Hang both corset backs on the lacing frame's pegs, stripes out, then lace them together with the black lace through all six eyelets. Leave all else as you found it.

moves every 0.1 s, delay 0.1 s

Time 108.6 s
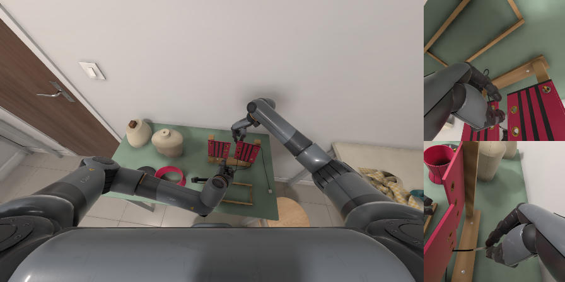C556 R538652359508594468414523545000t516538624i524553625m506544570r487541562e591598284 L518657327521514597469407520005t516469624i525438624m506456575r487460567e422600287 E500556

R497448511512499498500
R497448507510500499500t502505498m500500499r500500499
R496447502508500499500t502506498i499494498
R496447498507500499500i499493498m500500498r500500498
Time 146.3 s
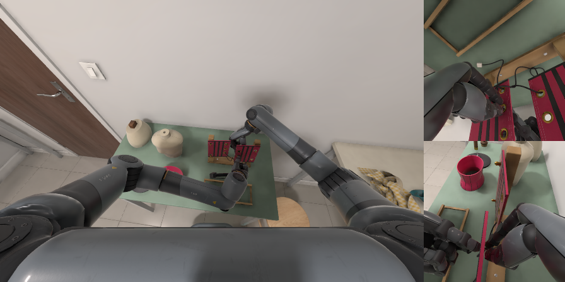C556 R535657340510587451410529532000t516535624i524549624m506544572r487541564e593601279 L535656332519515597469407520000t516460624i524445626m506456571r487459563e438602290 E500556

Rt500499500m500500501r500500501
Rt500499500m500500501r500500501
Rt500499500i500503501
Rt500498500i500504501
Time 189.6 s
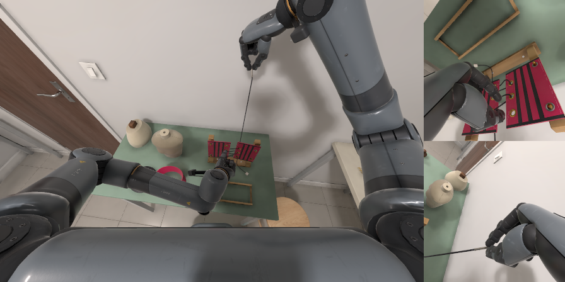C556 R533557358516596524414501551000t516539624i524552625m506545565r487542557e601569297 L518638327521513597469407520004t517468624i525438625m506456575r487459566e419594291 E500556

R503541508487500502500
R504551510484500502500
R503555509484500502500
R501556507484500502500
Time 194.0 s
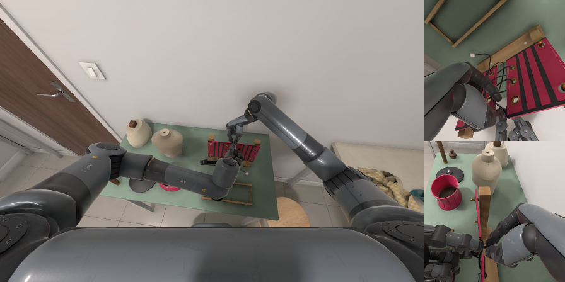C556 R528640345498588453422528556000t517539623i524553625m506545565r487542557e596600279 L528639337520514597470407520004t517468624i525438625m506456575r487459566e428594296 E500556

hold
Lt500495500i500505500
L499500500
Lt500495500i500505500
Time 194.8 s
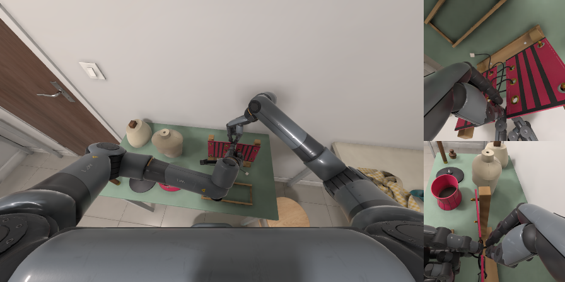C556 R528640345498588453422528556000t517539623i524553625m506545565r487542557e596600279 L527639337521514597470407520000t517462624i524445626m506456575r487459566e428594296 E500556

Lt501496499i500505498m500500498r500500499
Lt501495498i500506498m500500497r500500498
hold
Lt501495499m500500498r500500498
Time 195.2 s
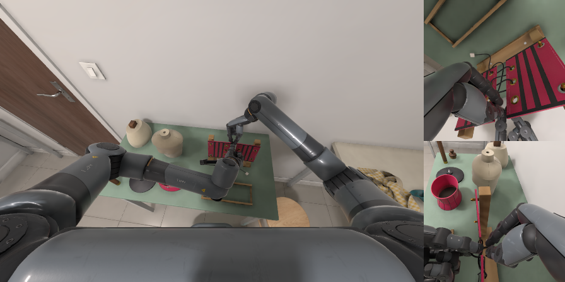C556 R528640345498588453422528556000t517539623i524552625m506545565r487542557e596600279 L527639337520514597470407520000t516461624i524447625m506456573r487459565e428594296 E500556

hold
hold
hold
hold
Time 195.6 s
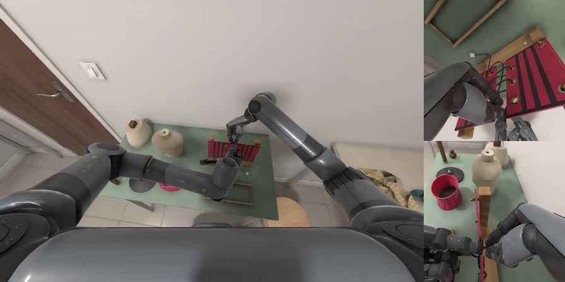C556 R528640345498588453422528556000t517539623i524552625m506545565r487542557e596599279 L527639337520514597470407520000t516462624i524447625m506456572r487459564e428594296 E500556

hold
hold
Rt501504499i499495498
Rt500501500i500499500
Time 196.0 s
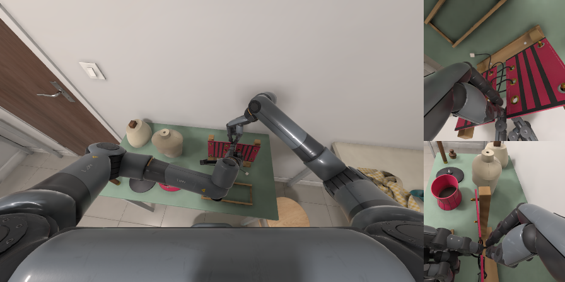C556 R528640345498588453422528556000t517539623i524552625m506545565r487542557e596599279 L527639337520514597470407520000t516461624i524447625m506456572r487459564e428594296 E500556

Rt500499500i500501500
Rt500498500i500501500
Rt500498500i500502499
Rt501498500i501507501
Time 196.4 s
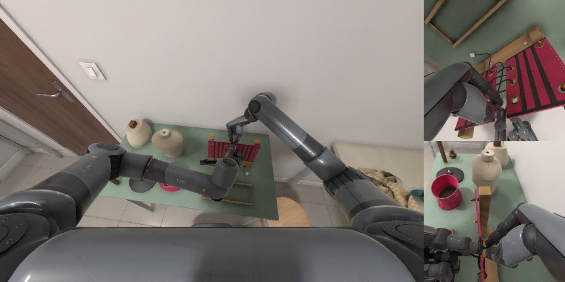C556 R528640345498588453422528556000t516536624i524552625m506545565r487542557e596599279 L527639337521514597470407520000t516461624i524447625m506456572r487459564e428594296 E500556

Rt501494499i501515500m500499503r500499503
Rt501493499i501517499m500499506r500499505
Rt500496500i501508498m500499507r500498506
Rt500500501i500499499m500500506r500499506
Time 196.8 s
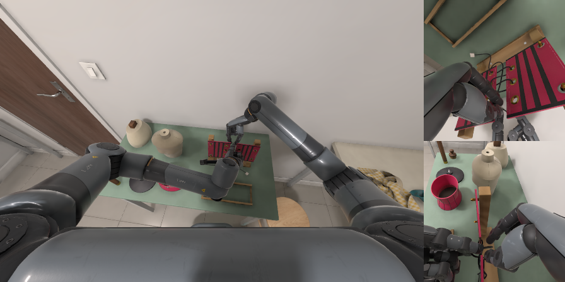C556 R528640345498588453422528556007t517530623i525565625m506544569r487541561e596600279 L527639338520514597470407520000t516461624i524447625m506456572r487459564e428594296 E500556

Rm500500504
Rm500500503r500500503
R499500503 L499500496
R498500509500498500500 L498500488
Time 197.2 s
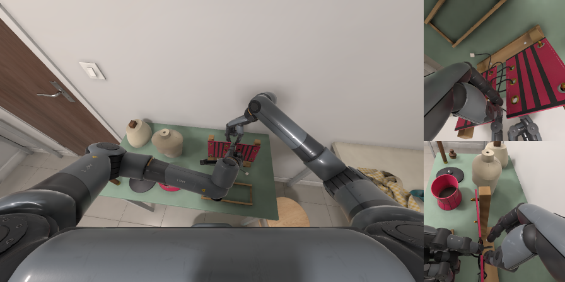C556 R528640345498588453422528556005t517531624i525562625m506544574r487540566e595599280 L527639337520514597470407520000t516461624i524447625m506456572r487459564e428594295 E500556

R493501511499494500500 L494500481
R486502507498488500500 L488501479501501500500
R482502503498486500500 L483503483501502500500
R484502501499488500500 L481504489502502500500
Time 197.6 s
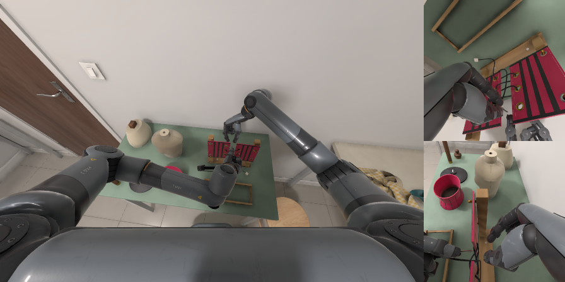C556 R524641348504587451416529545005t517531624i525562625m506544575r487540566e589597287 L524640330522513597470407519000t516461624i524447625m506456572r487459564e423595293 E500556

R490501500500493500500 L484503494502502499500
R496501500500497500500
R501500500 L499500500500501500500
hold
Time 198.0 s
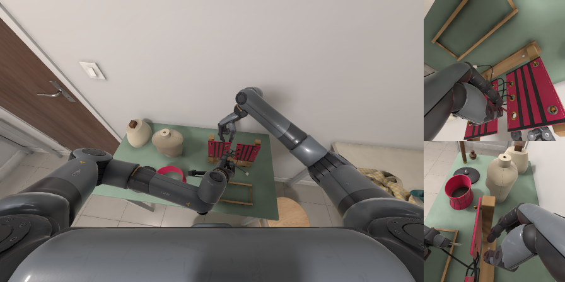C556 R521641348508587451412529537005t517531624i525562625m506544575r487540566e587597289 L519640328524511596470407519000t516461624i524447625m506456572r487459564e419594291 E500556

hold
hold
hold
R498500496 L501500506500497500500
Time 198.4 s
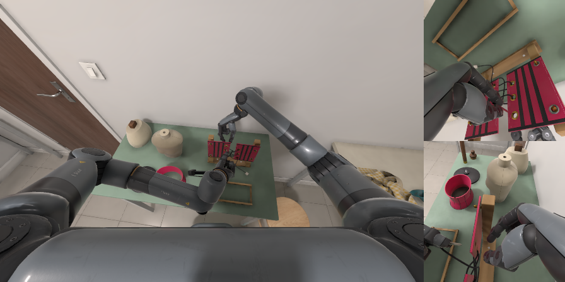C556 R521641348508587451412529537005t517531624i525562625m506544575r487540566e586597289 L519641328525511596470406519000t516461624i524447625m506456572r487459564e418593291 E500556

R498500493499500500500 L502500512500495500500
R499500493 L503500513499495501500
R499500496 L502500511
R499500496 L501500510
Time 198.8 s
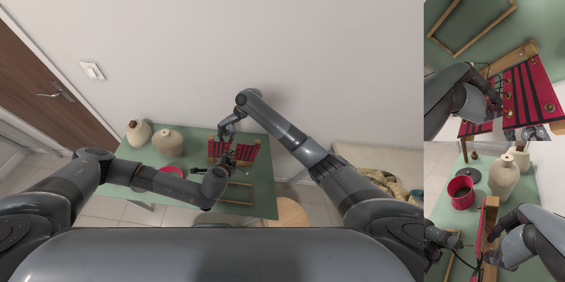C556 R520641346508586450412529537005t517531624i525562625m506544575r487540566e587597288 L519640332519512597470406518000t516461624i524447625m506456572r487459564e421594292 E500556

R499499496 L500500509
L500500509e501495504
L501500508e501495504
L501500505e501497503
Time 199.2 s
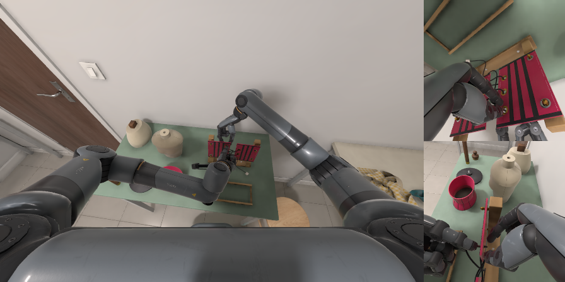C556 R520641345508587451412529537005t517531624i525562625m506544575r487540566e588598288 L520641336519512597470406518000t516461624i524447625m506456572r487459564e422592294 E500556

hold
hold
Rt500500499
hold
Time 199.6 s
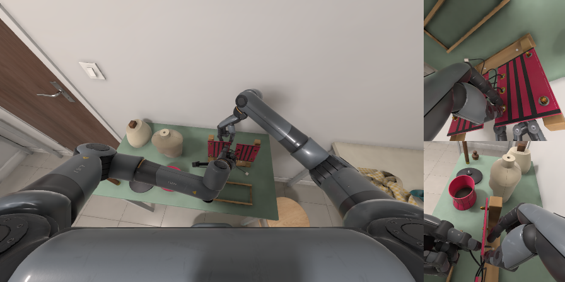C556 R520641345508586450412529537005t517532624i525562625m506544575r487540566e588598287 L520640337519512597470406518000t516461624i524447625m506456572r487459564e422592294 E500556

L500500500
hold
hold
hold
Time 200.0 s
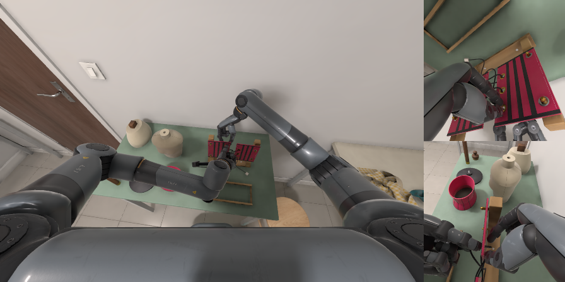C556 R520641345508586450412529537004t517532623i525562625m506544575r487540566e588598287 L520640337519512597470406518000t516461624i524447625m506456572r487459564e422592294 E500556

hold
hold
Rt500503500i500496500
R500500499
Rt500503500i500495500
